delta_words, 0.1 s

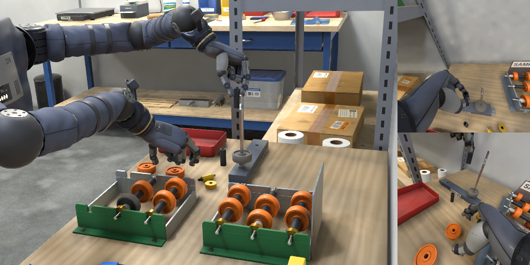R -82 468 1138, 0 91 41, 100 0 -1, 74, tips 15 3 124, 24 91 126, 6 91 125, -10 40 66, -22 39 60. L 78 317 1194, 6 89 -45, -99 1 -12, 2, tips 15 -36 124, 15 -60 125, 7 -45 63, -10 -42 56, -22 -42 51. Base. Camera 523, -1 33 94, 100 4 0

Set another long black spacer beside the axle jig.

R right 0 open 1t500500500i500500500l500500500 L left 5 down 54 away 30 ccw 2 close 2t501489497i502510496m500500500r500498500l500500500 B500500500
